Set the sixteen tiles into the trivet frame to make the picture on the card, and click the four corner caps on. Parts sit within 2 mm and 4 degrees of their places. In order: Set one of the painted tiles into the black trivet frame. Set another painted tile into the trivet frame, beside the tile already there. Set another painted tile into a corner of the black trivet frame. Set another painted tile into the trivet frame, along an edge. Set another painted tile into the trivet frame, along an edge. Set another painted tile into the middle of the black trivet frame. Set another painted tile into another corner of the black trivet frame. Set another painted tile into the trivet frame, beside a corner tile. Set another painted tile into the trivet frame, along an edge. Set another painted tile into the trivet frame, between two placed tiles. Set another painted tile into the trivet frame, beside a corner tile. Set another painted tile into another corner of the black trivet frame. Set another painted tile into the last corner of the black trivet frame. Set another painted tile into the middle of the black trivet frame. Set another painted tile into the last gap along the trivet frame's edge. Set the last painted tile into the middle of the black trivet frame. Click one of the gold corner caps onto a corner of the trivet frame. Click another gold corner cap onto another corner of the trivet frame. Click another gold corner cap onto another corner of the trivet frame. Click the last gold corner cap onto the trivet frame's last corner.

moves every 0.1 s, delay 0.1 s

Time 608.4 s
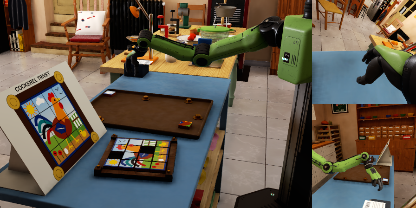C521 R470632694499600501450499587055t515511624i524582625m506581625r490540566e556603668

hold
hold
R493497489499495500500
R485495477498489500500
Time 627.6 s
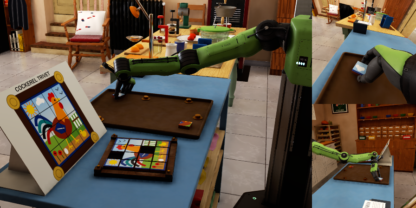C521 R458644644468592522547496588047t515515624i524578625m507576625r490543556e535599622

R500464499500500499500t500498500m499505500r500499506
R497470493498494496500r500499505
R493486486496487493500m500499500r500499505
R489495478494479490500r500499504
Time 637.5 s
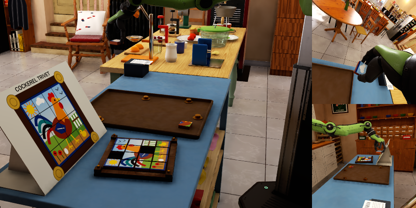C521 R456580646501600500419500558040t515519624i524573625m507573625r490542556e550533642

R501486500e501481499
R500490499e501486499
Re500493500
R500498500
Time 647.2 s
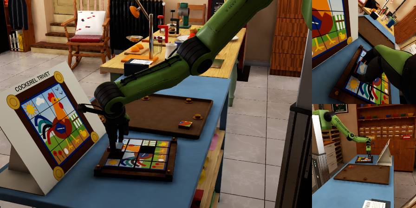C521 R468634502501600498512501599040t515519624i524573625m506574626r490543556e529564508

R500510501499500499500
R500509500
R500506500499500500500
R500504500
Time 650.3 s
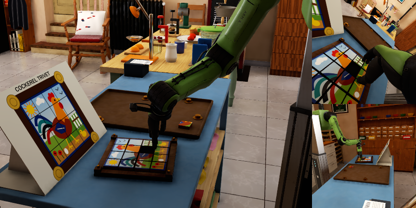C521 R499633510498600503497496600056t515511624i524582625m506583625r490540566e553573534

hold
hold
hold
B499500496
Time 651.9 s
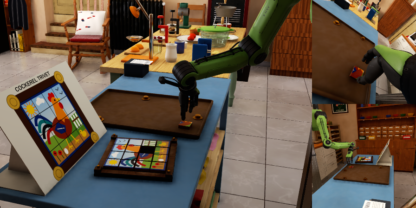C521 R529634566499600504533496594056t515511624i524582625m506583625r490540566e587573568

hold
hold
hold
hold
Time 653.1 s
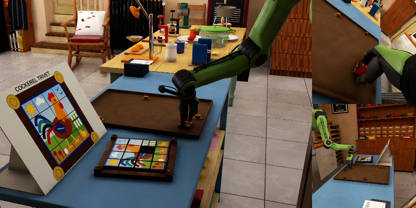C521 R529643566500600501533500594056t515511624i524582625m506583625r490540566e587574566

hold
hold
Rt500504500i500496500m500496500
Rt500505500i500495500m500495500
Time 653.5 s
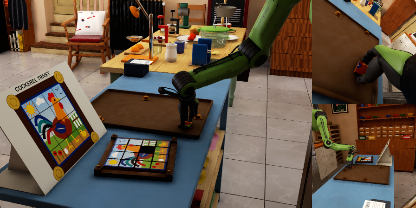C521 R529644566500600500533500594056t515511624i524582625m506583625r490540566e587574565

Ri500495500m500495500
Rt500504500i500495500m501495500
Rt500504500i500496500m501495500
Rt500504500i500496500m500495500
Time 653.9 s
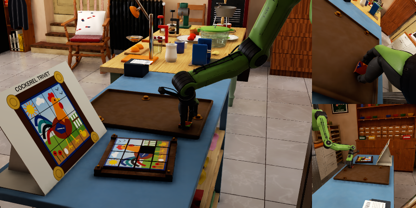C521 R529644566500600500533500594044t515517624i524576625m506576625r490540566e587574565

Rt500499500i500496500m500495500
Rt500502499i500499500m500499499
Rt501507499i500498500m500498499r500500499
Rt501514498i499498499m500497498r500500497
Ri499496500m500495499
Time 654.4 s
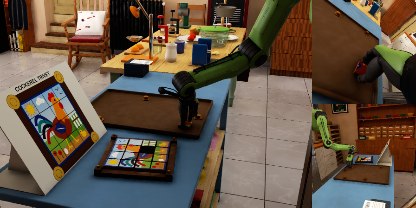C521 R529644566500600500533500594042t515517624i524574625m507574625r490540566e587574565

Ri499494499m500494498r500500497
Rr500500497
hold
R500496500m499494499r500500497
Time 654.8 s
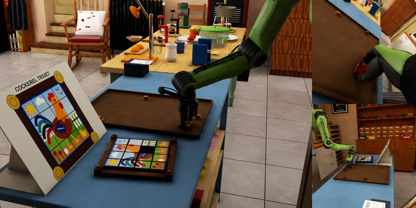C521 R529644566500600500533500594040t515519624i523574625m507574625r490540562e587574565

R500479499502500500500
R500463501504498501500r500501497
R501469514504492504500
R504485530504485506500
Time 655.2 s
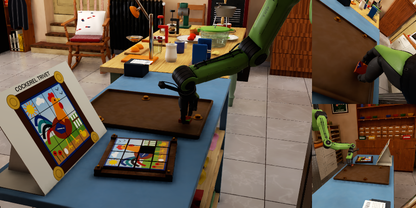C521 R529636566499600503532497595040t515519624i523574625m506574625r490541559e587573568

R509494542504478506500r500501498
R512495547504472506500
R514496546503469503500
R515497543503469500500
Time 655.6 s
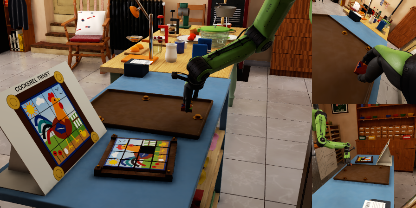C521 R531631582489599507503493600040t515519624i523574625m506573625r490542556e597562588

R514499541502472498500
R512501540501474496500
R512504539500477494500
R512505537499479493500
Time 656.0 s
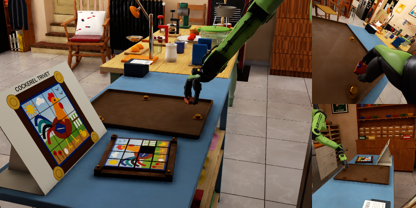C521 R537631600489599505461491592040t515519624i523574625m506573625r490542556e600539607

R512504530498484493500
R511502522497488494500
R507501512498494496500t499511498r500501500
hold
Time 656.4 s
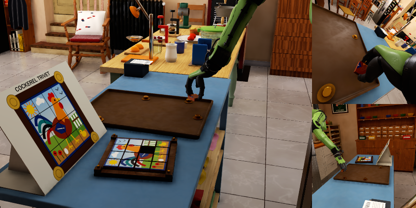C521 R543633613498600500439498579040t515519624i523574625m506573625r490542556e595524613

hold
hold
hold
B500500506
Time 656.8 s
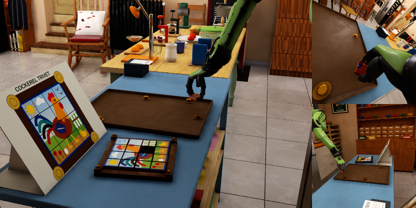C521 R543633614499600500438499578040t514519624i523574625m506574625r490543556e594523613

B500500516
B500500529
B500500541
R499499498500499500500 B501500551
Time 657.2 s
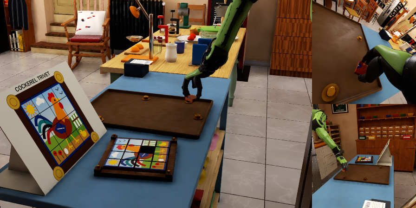C521 R537633608499600500433499575040t514519624i523574625m506574625r490543556e590523611

B501500560
B500500567
B500500573
B500500578
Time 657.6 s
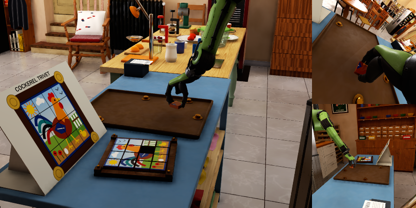C521 R519633587499600499420500561040t514519624i523574625m506574625r490543556e571523601

R500500499t502511498 B500500579
B499500580
B500500579
B500500576
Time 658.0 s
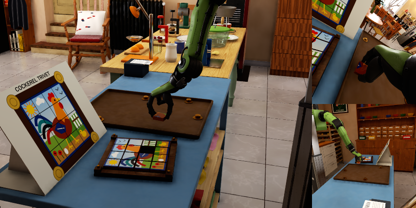C521 R503633556499600499409500540040t514519624i523574625m506574625r490543556e551523582

B500500570
B499501563
B499501555
R501499501 B499501545
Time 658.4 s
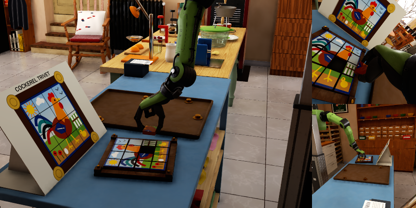C521 R495633528499600499402499521040t515519624i523574625m506573625r490543556e536523562

B500501534
B500501522
R500500500 B499501510
R500500502
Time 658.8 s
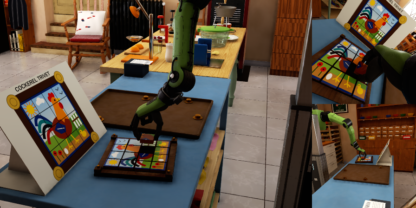C521 R493633514499600499401500512040t515519624i523574625m506573625r490543556e530523550

hold
hold
hold
R500501494 B500500500
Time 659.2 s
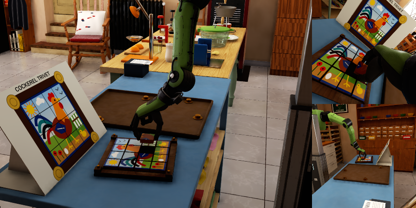C521 R493633515500600499401500512040t515519624i523574625m506573625r490543556e530523550

R500503491500498501500t500511499m501494499
R500505490501498501500
R500507491
R500508494
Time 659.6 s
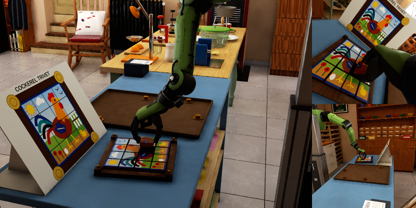C521 R493634512499600500401499511040t514519624i523573625m507573626r490543556e532526551

R500508497
R500508499
R500507499500499500500
R500506500
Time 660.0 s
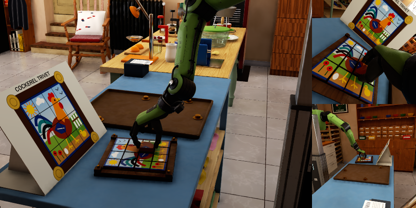C521 R493638511499600500401499510040t514519625i523573625m507573626r490543556e536533551

R501504500500500500500
hold
R500501500
hold
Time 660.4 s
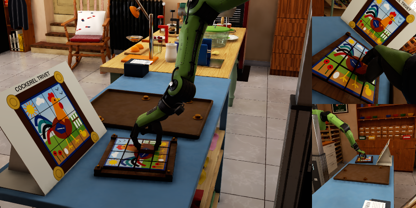C521 R493640511499600500401499510040t514519624i523574625m507574626r490543556e537535552

hold
Rt500505499i500497499m500497499
R499502500t500499500i500499500m500499500
Rt500498500i500501500m500501500
Rt500497500i500503500m500503500
R498500500t500496500i500504500m500504500
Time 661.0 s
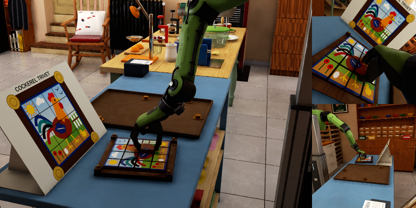C521 R493640511500600500401499510041t514518624i524575625m507575626r490543556e537535552

R498497500t500492500i500507500m500508500r500499502
R497485500500499501500t500492500m499509500r500499505
R500474499500500502500t500496500i500503500m499505500r500499505
R507480499500502502500m499501500r500499505
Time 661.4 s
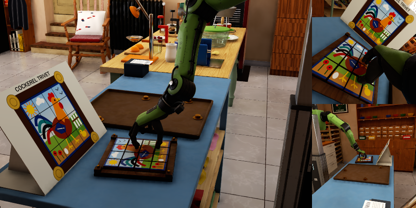C521 R493637511499600500400499510054t514512624i524581625m507582626r490542558e535531551

R514493500500506501500t501501500m500499500r500499505
R516501502499509501500m500499500r500499505
R515504503498510501500
R509504502
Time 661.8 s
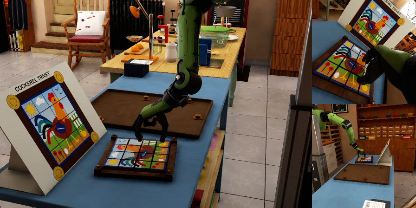C521 R497632511497600500402497517056t515511624i524582625m506583626r490541564e533527551

R504502500499502500500
hold
hold
hold
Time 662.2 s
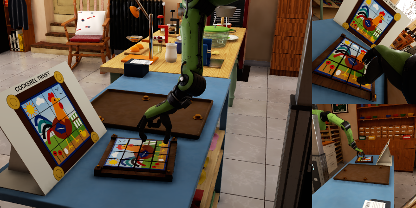C521 R499633511497600498403497523056t515512624i524582625m506583626r490541566e535529553

B496500500
B488500500
B479500502
B471500504
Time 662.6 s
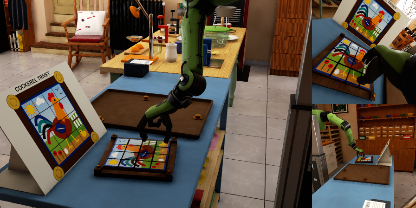C521 R500633513497600499403497523056t515512624i524582625m506583626r490541566e536529555

B464500506
B456499506
B449499505
B443499503
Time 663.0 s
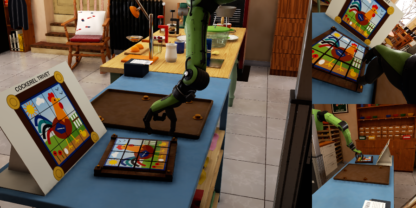C521 R504633525497600499403497523056t515512624i524582625m506583626r490541566e540529569

B439499503
B434499503
B431499502
B429499501
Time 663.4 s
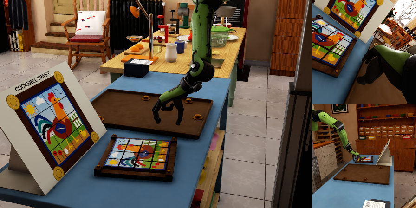C521 R512633550497600498402497522056t515512624i524582625m506583626r490541566e548529592

B428499501
B428500501
B428500500
R500500500 B431500501
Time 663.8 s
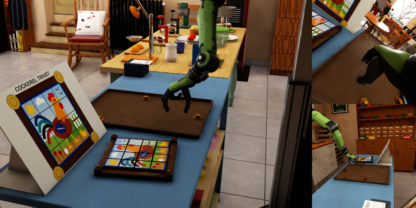C521 R521633579497600498402497521056t515512624i524582625m506583626r490541566e556529621

B434500502
B438500502
B442500502
B448500501
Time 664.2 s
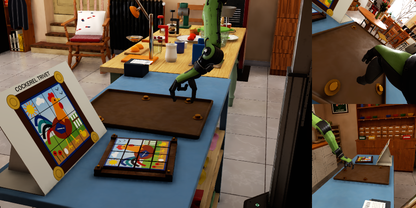C521 R529633603497600498402497521056t515512624i524582625m506583626r490541566e564529647

B455500501
B462500501
B470500501
B478500501
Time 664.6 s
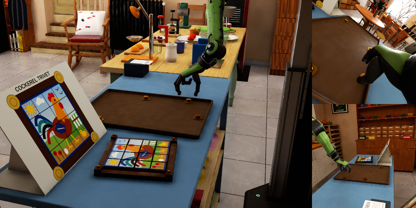C521 R535633624497600498402497521056t515512624i524582625m506583626r490541566e570529666

B487500500
hold
hold
R499500496 B500500500
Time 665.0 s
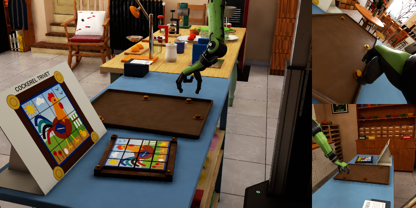C521 R537633630497600498402497520056t515512624i524582625m506583626r490541566e572529672

R493498485500498502500
R486496472500496504500
R480495456500495505500
R475494444501494505500
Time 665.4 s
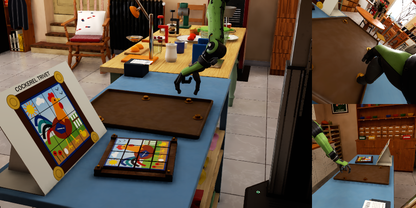C521 R534633624494600498402495518056t515512624i524582625m506583626r490541566e572532670

R471493439501495505500
R471494439501497504500
R471496440
R470497440500499500500
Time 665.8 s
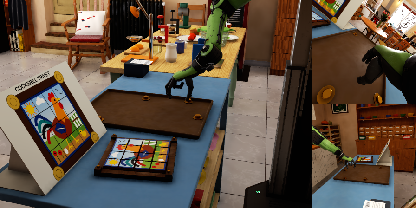C521 R522631599488599499401488511056t515512624i524582625m506583626r490541566e575548658

R471498441501499498500
R474500443501500496500
R482501451501500495500
R490501462501499495500
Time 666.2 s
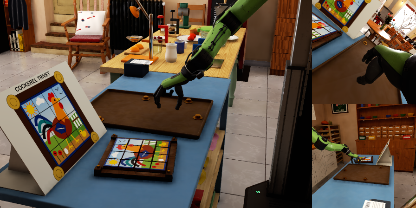C521 R511631574491600501401491510056t515512624i524582625m506583626r490541566e576561633

R495500480501499497500
R499500494
hold
hold
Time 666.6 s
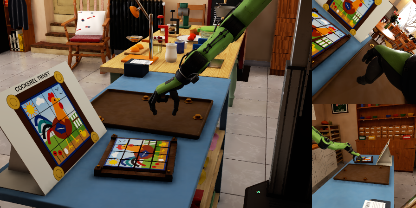C521 R508631564497600502400497509056t515512624i524582625m506583626r490541566e577563619

hold
hold
B503500500
B513500500
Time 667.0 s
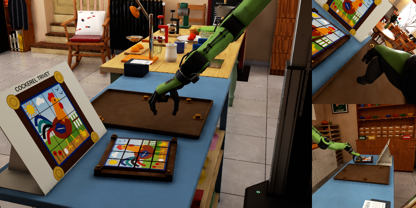C521 R508631564497600502400496509056t515512624i524582625m506583626r490541566e577563619

B527500500
R499501497 B541500500
B551500500
B558500500
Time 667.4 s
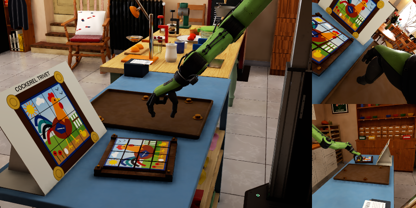C521 R507631558496600501400496509056t515512624i524582625m506583626r490541566e574563610

B562500500
B561500500
B557500500
B549500500
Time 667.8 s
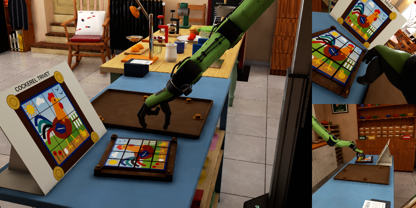C521 R499631533496600502400496509056t515512624i524582625m506583626r490541566e567563585

B538500500
B524500500
B511500500
hold
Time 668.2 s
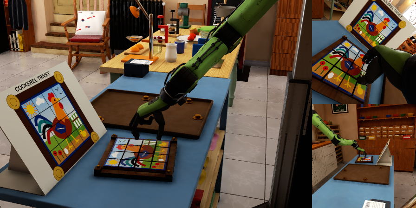C521 R493632513497600502400496509056t515512624i524582625m506583626r490541566e562563569

hold
hold
hold
hold
